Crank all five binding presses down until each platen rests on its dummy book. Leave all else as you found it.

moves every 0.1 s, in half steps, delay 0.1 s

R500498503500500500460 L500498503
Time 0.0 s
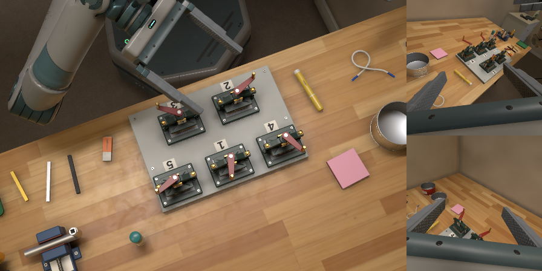C574 R501728339578540452448501415128e401767347 L578753405451545425414459531128e603785513

R485506504500496500460
R463520509500492503460
R439534511501488504460
R420546513502484506460e504598540
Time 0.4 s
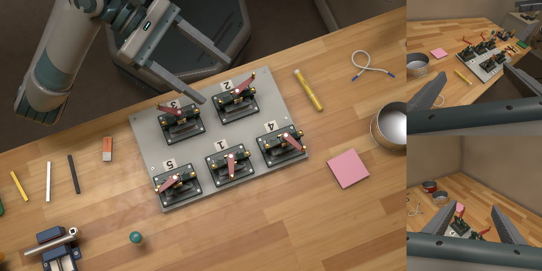C574 R496731340580541455451500413050e403775349 L578753405451545425414459531128e603785513

R410552513502482506482e471592557
R406554514502480506500e440578572
R412550515502482506500e430558572
R423542513502484506500e436542564
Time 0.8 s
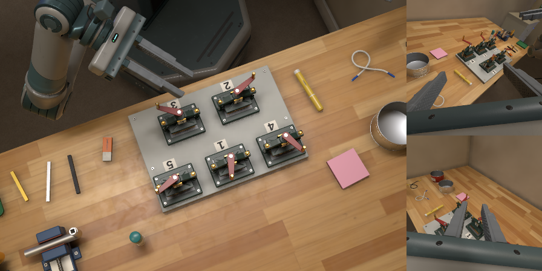C574 R481740341583543465461500408032e397790360 L578753405451545425415459531128e603785513

R446528510501488504500e455526546
R471514505
hold
R498500504
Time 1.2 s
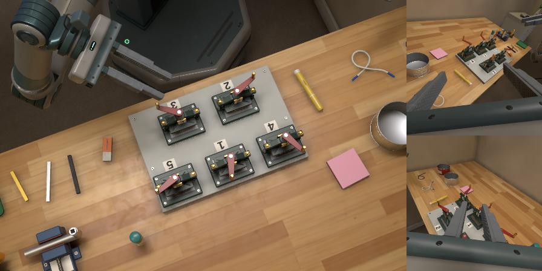C574 R474744342584545470466500406032e391794366 L578753405451545425414459531128e603785513

hold
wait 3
R499494506
hold
hold
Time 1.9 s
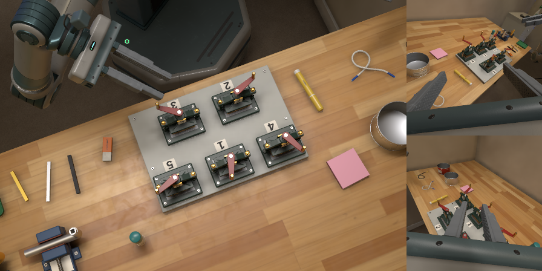C574 R474744343584545470466500406032e391794365 L578753405451545425414459531128e603785513

hold
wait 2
L500494503
Re501498504 L500490503e499494498
L498486504e499488498
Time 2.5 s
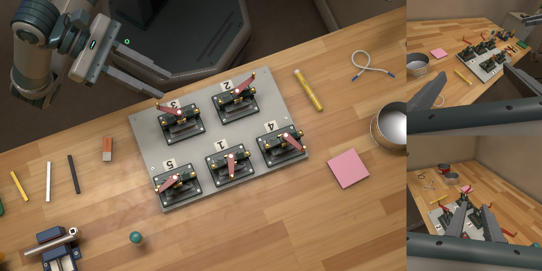C574 R474744343584545470466500406032e391793365 L578753405451545425414459531128e603784513

L498482504e500484500
Re504502515 L498480504e500480500
R500500503e504502517 L500474503e500476500
Re506500521 L500470503e499472498
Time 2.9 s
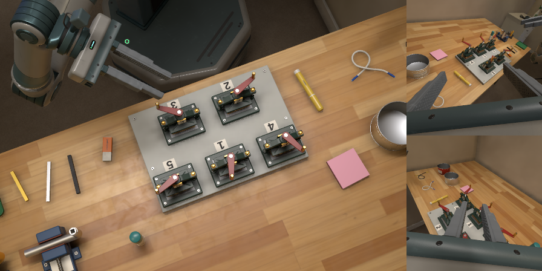C574 R474744343584545470466500406032e392794368 L578750405451545425414459531128e603781513

Re506500523 L500466503e499468498
Re509500527 L500462503e499466498
Re508500529 L500458503e499462498
Re511500532 L500456503e499458498
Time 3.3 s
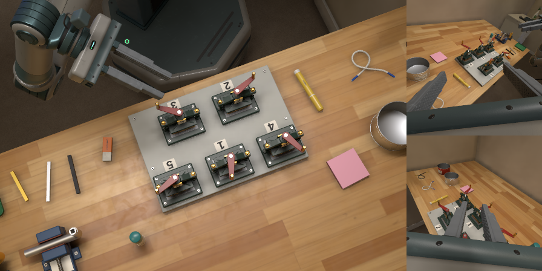C574 R474744343584545470466500406032e393794372 L578743405451545425414459531128e603775513

Re512498537 L500454503e500454500
Re511496540 L500450503e500452500
Re511496542 L498448504e500450500
Re512494544 L498446504e499450498
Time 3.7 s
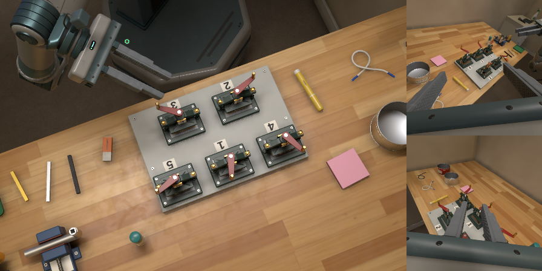C574 R474744343584545470466500406032e395793379 L578735405451545425414459531128e603767513

Re514492546 L498444504e500448497
Re514490546 L500442503e500446497
Re515490547 L500440503e500444497
Re515488547 L500440503e500444497
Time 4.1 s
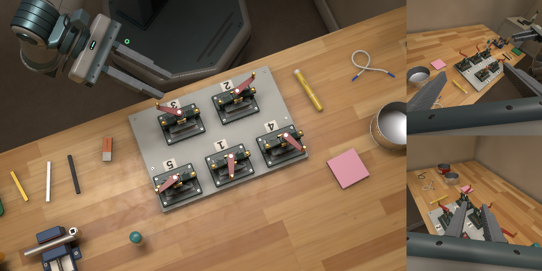C574 R474744343584545470466500406032e397792387 L578726405451545425414459531128e603757513

Re516486549 L500440503e500444497
Re515484550 L500442503e502446499
Re515482550 L500444503e500446500
Re515480550 L498446504e500448500
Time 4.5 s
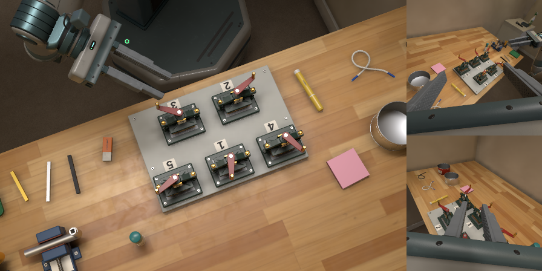C574 R474744343584545470466500406032e400790396 L578716405451545425414459531128e603748512

Re516478549 L498446504e500448500
Re516478549 L498446504e499450498
Re516476549 L500446503e499450498
Re515474547 L500448503e499450498
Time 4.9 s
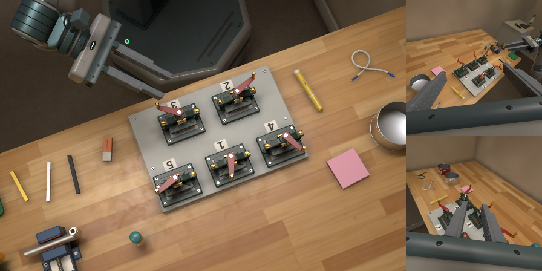C574 R474744343584545470466500406032e402786405 L578707405451545425414459531128e603739512

Re515472547 L500450503e500450500
Re516470546 L500452503e498452501
Re516468546 L500454503e497454503
Re517468543 L498456504e497456503
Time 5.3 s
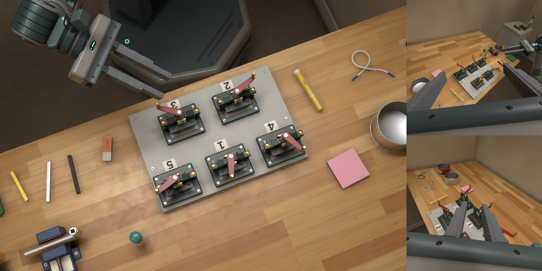C574 R474744343584545470466500406032e405781413 L578698405451545425414459531128e603730513

Re515470537 L498460504e497460503
Re512474531 L498464504e498466501
Re509478524 L500468503e500470500
Re508482519 L500472503e499474498
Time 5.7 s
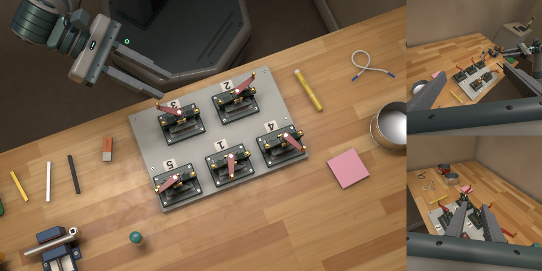C574 R474744343584545470466500406032e407776419 L578692405451545425414459531128e602724513

R498496504e507484515 L500474503e499478498
Re506486511 L500478503e499482498
L498484504e500486500
R500496503 L498488504
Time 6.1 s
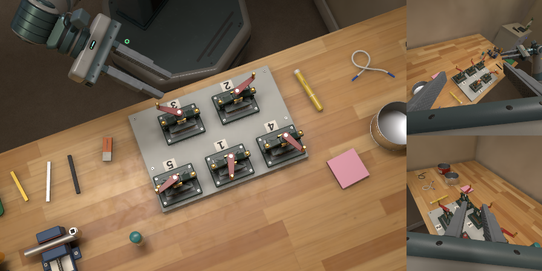C574 R474744343584545470466500406032e408774422 L578689405451545425414459531128e602720513

hold
hold
hold
hold
Re471488503
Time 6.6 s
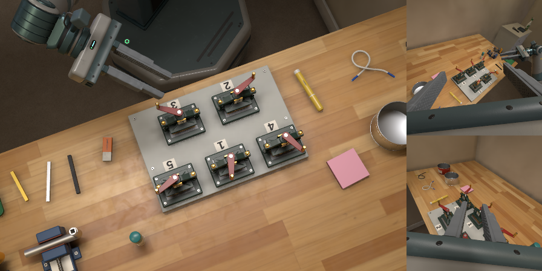C574 R474744343584545469466500406032e408773422 L578688405451545425414459531128e603720513

Re441476507
Re418464510
Re415460509
Re415456507
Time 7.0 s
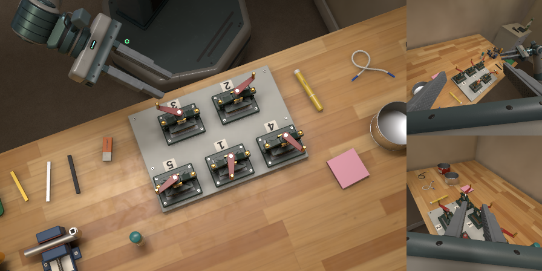C574 R474744343584546470466500406032e396768424 L578688405451545425414459531128e603720513

Re418454504
Re420450500
R499504508e431456510
R500528528e460480540
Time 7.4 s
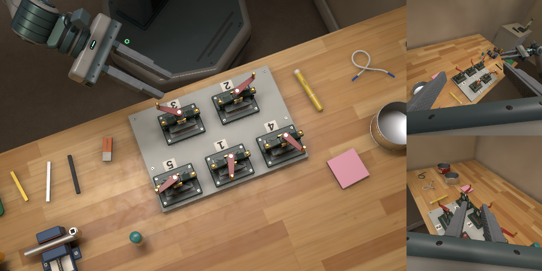C574 R474744343584546470466500406032e382760425 L578688405451545425414459531128e603720513

R499554552
R501580574
R501594587
R503602593 L501498504
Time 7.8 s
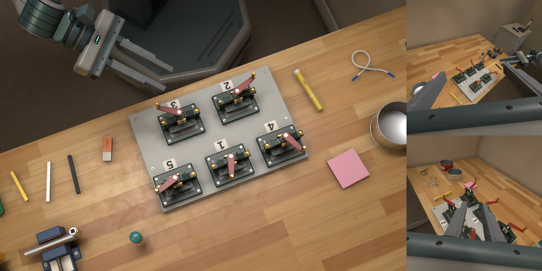C574 R474756353584545469466500406032e382762442 L578688405451545425414459531128e603720513

R501604594
R500604592
R500602590
R499598585
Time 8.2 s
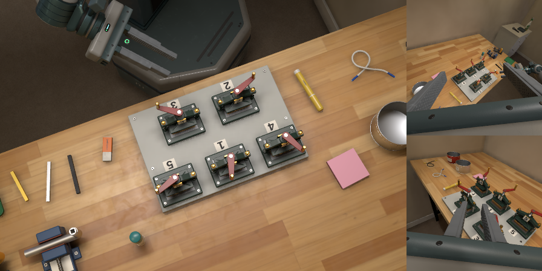C574 R474774369584545469465500406032e388762467 L578688405451545425414459531128e603720513

R502588578
R500574567
R500556551
R498532530
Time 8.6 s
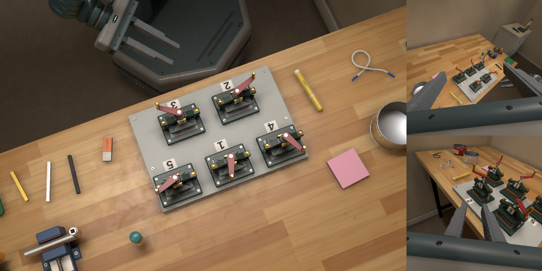C574 R475788381584545469465500406032e393759483 L578688405451545425414459531128e603720513

R499514514
hold
hold
hold
hold
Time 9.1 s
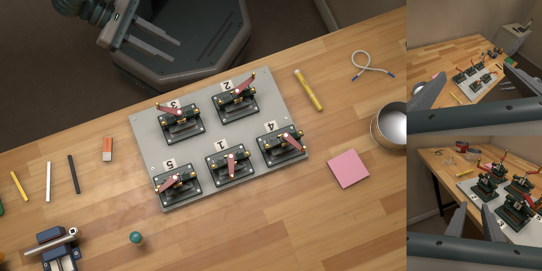C574 R475790382584545469466500406032e393758484 L578688405451545425414459531128e603720513

hold
hold
R499500498
hold
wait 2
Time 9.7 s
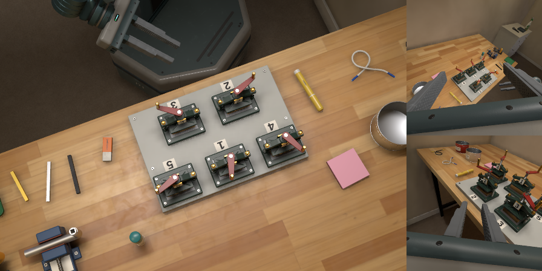C574 R475791382584545469466500406032e393759484 L578688405451545425414459531128e603720513

R495486484500502503500
R490472465501502504500
R484456446502502506500e481516435
R482450433503502507500
R478442422502502509500
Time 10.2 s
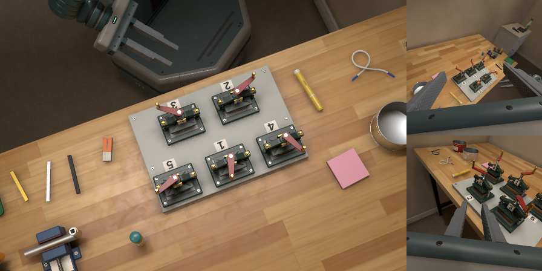C574 R473786376582548469465500406032e390761475 L578688405451545425414459531128e603720513

R478442415503502510500
R476446406503502510500
R476458404503504510500
R480482408503504510500
